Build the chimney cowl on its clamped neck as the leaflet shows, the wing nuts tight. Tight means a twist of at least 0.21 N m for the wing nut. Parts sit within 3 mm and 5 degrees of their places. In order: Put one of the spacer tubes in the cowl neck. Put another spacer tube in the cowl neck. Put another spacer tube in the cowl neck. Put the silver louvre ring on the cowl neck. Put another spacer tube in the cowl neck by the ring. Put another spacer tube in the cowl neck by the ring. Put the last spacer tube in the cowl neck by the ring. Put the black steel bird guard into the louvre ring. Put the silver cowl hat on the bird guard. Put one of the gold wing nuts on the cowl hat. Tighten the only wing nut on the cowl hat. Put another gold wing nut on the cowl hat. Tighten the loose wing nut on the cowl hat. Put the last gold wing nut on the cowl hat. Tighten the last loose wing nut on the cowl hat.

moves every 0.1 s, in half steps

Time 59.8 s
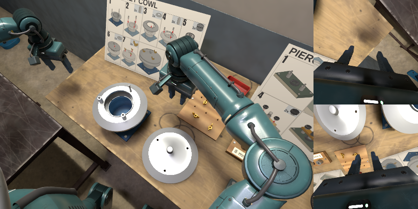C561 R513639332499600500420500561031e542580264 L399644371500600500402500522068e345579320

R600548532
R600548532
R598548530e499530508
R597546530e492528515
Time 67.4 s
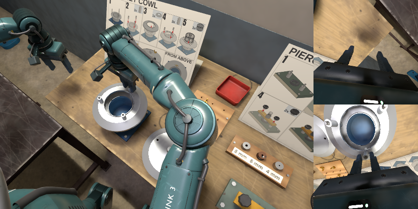C561 R469638344500600500420500560023e512581283 L399644371500600500402500522068e345579320

R502478498500500500504
R516468490
R534464479500500500512e534474479
R558470467e558474465
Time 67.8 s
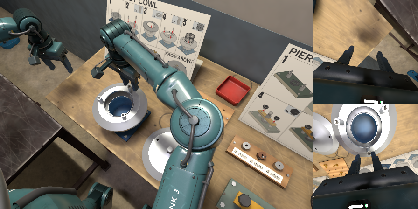C561 R472633342500600500420500560036e516578280 L399644371500600500402500522068e345579320

R578484454500500500509e578482454
R592496446e588490445
R596498443498500500509e587494439
R597500441e581500436
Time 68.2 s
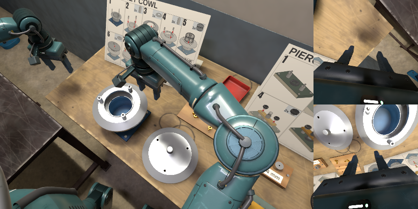C561 R490630332500600501420500560054e533575270 L399644371500600500402500522068e345579320

R596502443500500500510e576502429
R596504443e571506426
R596504443498500500510e562508427
R596504443e557512424
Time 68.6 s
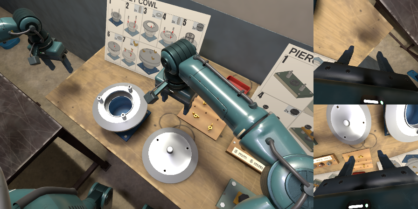C561 R510631319500600501420499560072e548576254 L399643371500600500402500522068e345579320

R596506443498500500509e551514421
R597506441e548516418
R595506440500500500509e541520420
R594506442e533518422
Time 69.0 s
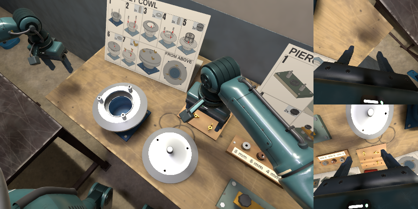C561 R530632307499600501420499560090e558579237 L399643371500600500402500522068e345579320

R596508443498500498510
R596506443
R597506441498500500507
R596506443
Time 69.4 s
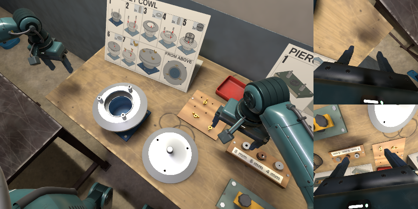C561 R550634295500600500420499560106e563584222 L399644371500600500402500522068e345579320

R596508443500502500503
R596508443e505518442
R597506441e502514448
R594506442498500498500e500514451
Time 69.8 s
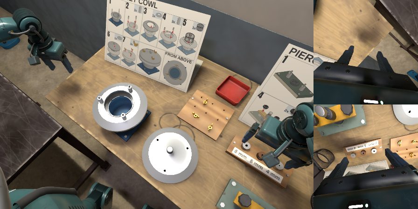C561 R570635284499600501420499560109e565589209 L399644371500600500402500522068e345579320

R597506441
R596506443
R597506441
R594508442
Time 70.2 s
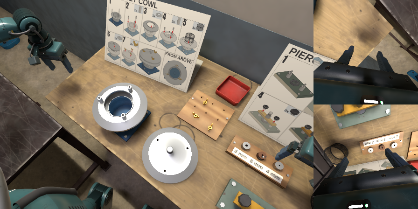C561 R590637271499600500420499560109e565592202 L399644371500600500402500522068e345579320

R594506442
R596506443
R594510444
R583520451
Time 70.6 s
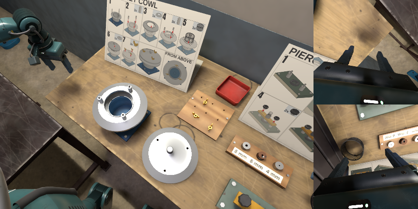C561 R610638259499600500420499560109e565593201 L399644371500600500402500522068e345579320

R567532460e502494514
R543548474e502498511
R522554489e501508504
R509546497
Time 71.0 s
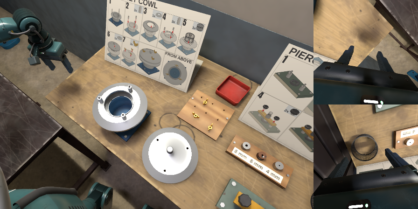C561 R620647253499600500420499560109e565594203 L399644371500600500402500522068e345579320

R502528500
R500512500
hold
hold
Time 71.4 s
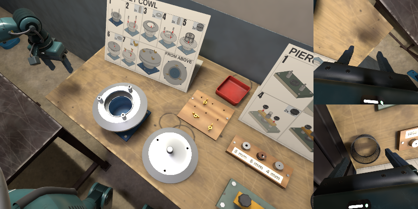C561 R621651253500600501420500560109e565595203 L399644371500600500402500522068e345579320

hold
R500512500
R500524500
R500536500
R500540500
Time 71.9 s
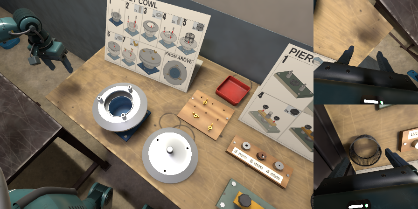C561 R621655253500600500420500561109e565596203 L399644371500600500402500522068e345579320

R500534500
R500520500
R500508500
hold
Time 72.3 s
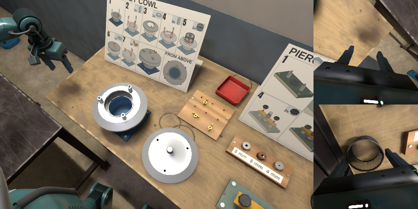C561 R621660253500600500420500560109e565597203 L399644371500600500402500522068e345579320

hold
R500500500498500500484
hold
hold
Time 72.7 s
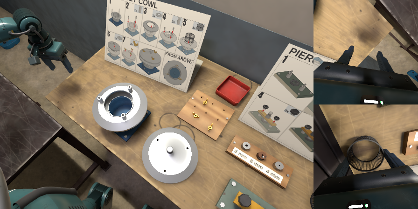C561 R621660253500600500420500561098e565597204 L399644371500600500402500522068e345579320

hold
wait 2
R500490500
R502474500
R502448500
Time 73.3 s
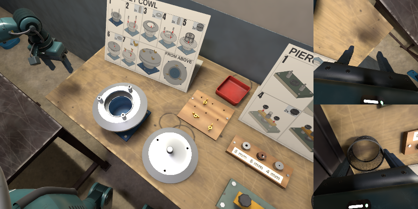C561 R621658253500600500420500560097e565596203 L399644371500600500402500522068e345579320

R500424500
R500402500
R498394502
R484404510
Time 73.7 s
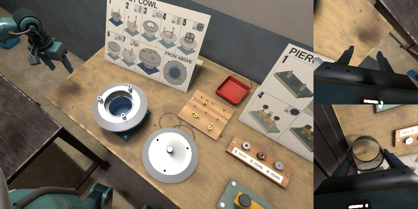C561 R621639253500600500420500560097e565593204 L399644371500600500402500522068e345579320

R469422517e496474499
R443446529
R421470540
R406486546
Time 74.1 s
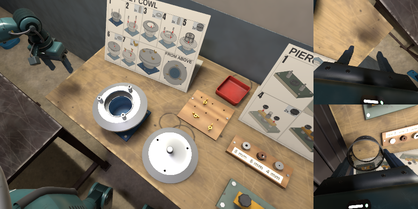C561 R610627259501600499420501560097e564590202 L399644371500600500402500522068e345579320

R401492549502500502500
R397494550
R397496550
R397496550
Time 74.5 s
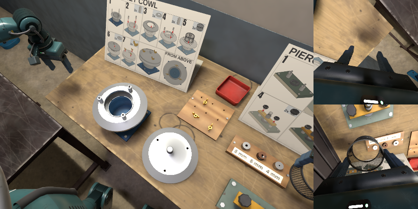C561 R589626269501600500420501560097e564590201 L399644371500600500402500522068e345579320

R396496552e501484520
R396496552e500476526
R396494552e500478536
R396494552e499480542
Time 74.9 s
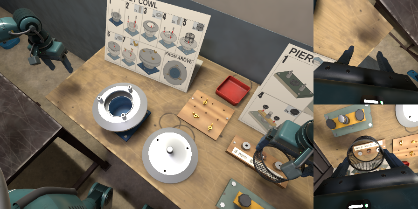C561 R568625279501600500420501560097e564586206 L399644371500600500402500522068e345579320

R398494553e498480550
R399494551e495476556
R397494550502500502500e491472557
R397494550e488472561
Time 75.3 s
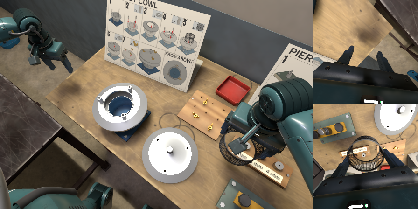C561 R547623289500600500420501560097e563581218 L399644371499600500402500522068e345579320

R399494551e483472568
R399494551e478472575
R399494551e472470576
R397492550e467474578
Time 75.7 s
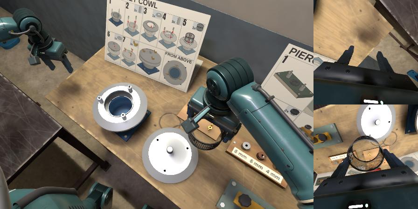C561 R525622300500600500420500561097e558575233 L399644371499600500402500522068e345579320

R399494549e459474579
R399494551e453476580
R399492551e447476579
R397492550e441480576
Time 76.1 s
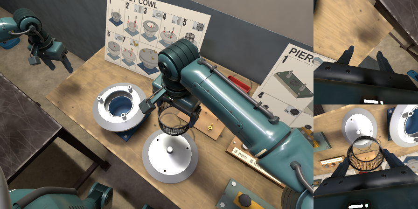C561 R504621310500600499420501561097e548570250 L399644371500600500402500522068e345579320

R399496549e435484575
R399498549e430488572
R399498551e426492567
R399498551e419496564
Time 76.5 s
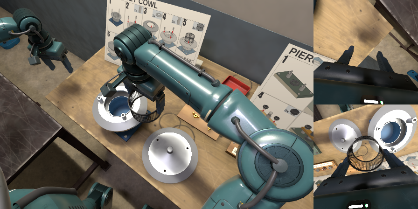C561 R483620320500600499420501561097e534567265 L399644371499600500402500522068e345579320

R401500549e416498559
R410508544e421504550
R421520538e431512542
R445536526e453520531
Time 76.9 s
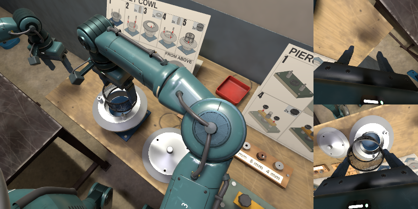C561 R464622329500600500420501561097e516568276 L399644371500600500402500522068e345579320

R469546515e477522519
R489540506e494518509
R500526502e503514505
R500512500e504506501
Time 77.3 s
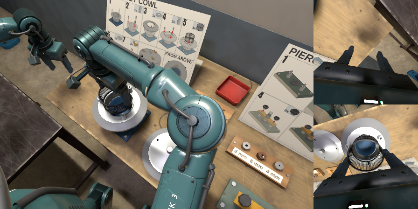C561 R460630331500600500420500561097e513572279 L399644371500600500402500522068e345579320

R500504500e502500498
R500500500500498500500
hold
hold
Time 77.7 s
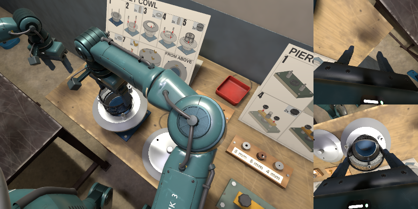C561 R460630331500600500420500560097e513572279 L399644371500600500402500522068e345579320

hold
R502502500
R502504500
R502506500
R502508500
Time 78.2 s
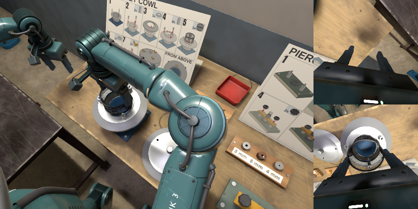C561 R460631331500600500420500560097e514573279 L399644371500600500402500522068e345579320

R500510500
R500512500
R500512500
R500510498
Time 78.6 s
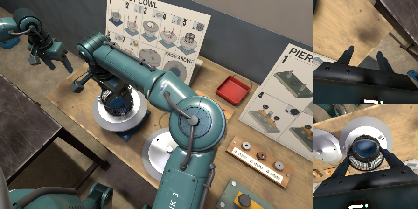C561 R460634331500600500420500560097e514574280 L399644371500600500402500522068e345579320

R500510498
R500510500
R500512500
R498510500
